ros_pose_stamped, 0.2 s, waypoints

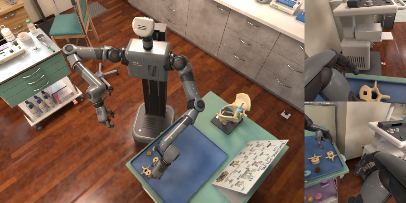R 484 -146 225, -12 44 -89, 99 15 -6, 28, tips 17 16 108, 27 77 109, 6 43 74, -13 40 67. L 707 142 85, -14 -44 -89, -99 14 9, 35, tips 17 -11 123, 27 -81 125, 6 -44 75, -13 -40 66. Base. Camera 1070 270 1389, -55 -14 -82, -20 98 -3
right_pose: {position: {x: 0.4843, y: -0.1458, z: 0.2245}, orientation: {x: -0.638, y: -0.732, z: -0.131, w: 0.198}}
right_gripper: {position: 0.0277}
right_thumb: {thumb_x: 0.0175, thumb_y: 0.0158, thumb_z: 0.1075}
right_index: {index_x: 0.0267, index_y: 0.0767, index_z: 0.1092}
right_middle: {middle_x: 0.0056, middle_y: 0.0434, middle_z: 0.0744}
right_ring: {ring_x: -0.0131, ring_y: 0.0403, ring_z: 0.0666}
left_pose: {position: {x: 0.7068, y: 0.1419, z: 0.0850}, orientation: {x: 0.643, y: -0.727, z: 0.121, w: 0.206}}
left_gripper: {position: 0.0348}
left_thumb: {thumb_x: 0.0170, thumb_y: -0.0112, thumb_z: 0.1234}
left_index: {index_x: 0.0267, index_y: -0.0812, index_z: 0.1249}
left_middle: {middle_x: 0.0056, middle_y: -0.0438, middle_z: 0.0752}
left_ring: {ring_x: -0.0131, ring_y: -0.0397, ring_z: 0.0663}
base: {forward: 0.0000, left: 0.0000, turn_left: 0.000}

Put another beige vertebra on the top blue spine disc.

right_pose: {position: {x: 0.4838, y: -0.1455, z: 0.2248}, orientation: {x: -0.638, y: -0.732, z: -0.131, w: 0.198}}
right_gripper: {position: 0.0276}
right_thumb: {thumb_x: 0.0174, thumb_y: 0.0159, thumb_z: 0.1075}
right_index: {index_x: 0.0268, index_y: 0.0765, index_z: 0.1092}
right_middle: {middle_x: 0.0056, middle_y: 0.0435, middle_z: 0.0740}
right_ring: {ring_x: -0.0132, ring_y: 0.0403, ring_z: 0.0667}
left_pose: {position: {x: 0.7094, y: 0.1394, z: 0.0821}, orientation: {x: 0.640, y: -0.730, z: 0.122, w: 0.204}}
left_gripper: {position: 0.0351}
left_thumb: {thumb_x: 0.0169, thumb_y: -0.0114, thumb_z: 0.1233}
left_index: {index_x: 0.0269, index_y: -0.0814, index_z: 0.1249}
left_middle: {middle_x: 0.0056, middle_y: -0.0439, middle_z: 0.0757}
left_ring: {ring_x: -0.0132, ring_y: -0.0397, ring_z: 0.0664}
